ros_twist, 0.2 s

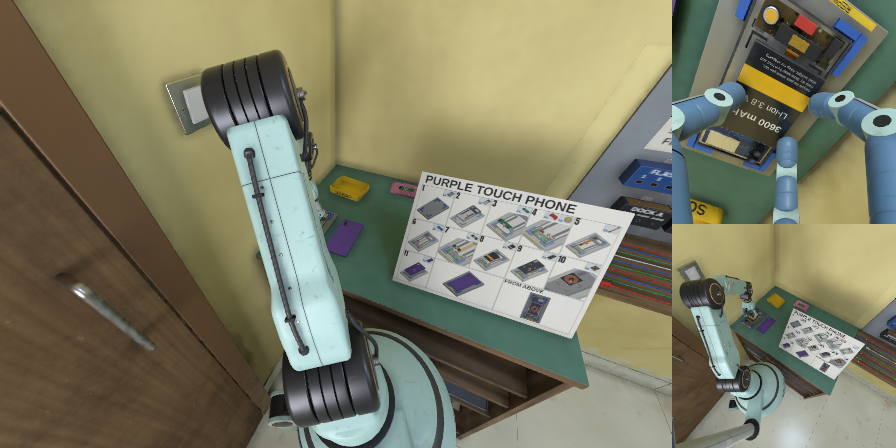R -5 -504 46, 1 -1 -100, 84 -54 1, 48, tips 0 -40 147, 23 17 148, -23 16 148. Base. Head -97 43. Camera -26 128 599, -9 -73 -68, -99 13 0

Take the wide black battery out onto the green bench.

twist: {linear: {x: 0.000, y: 0.000, z: 0.016}, angular: {x: -0.02, y: 0.01, z: -0.02}}
gripper: {position: 0.033}
thumb: {thumb_x: 0.000, thumb_y: 0.000, thumb_z: 0.000}
index: {index_x: 0.000, index_y: 0.000, index_z: 0.000}
middle: {middle_x: 0.000, middle_y: 0.000, middle_z: 0.000}
cmd_vel: {linear: {x: 0.000, y: 0.000}, angular: {z: 0.00}}
head: {pan: 0.00, tilt: 0.00}
